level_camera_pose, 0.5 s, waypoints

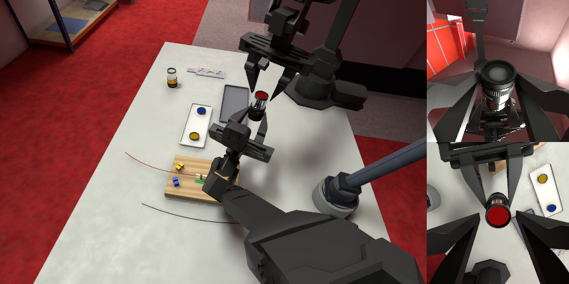R 141 322 427, -3 100 -4, -84 0 54, 44. L 136 381 420, 44 -29 85, -89 0 46, 37. Camera 552, 7 76 64, 100 -9 0
R535580357497600496416500554044 L534595355544471585411500546037

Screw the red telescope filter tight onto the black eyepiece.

R535580357497600496401496488043 L534595355544471585411500546027
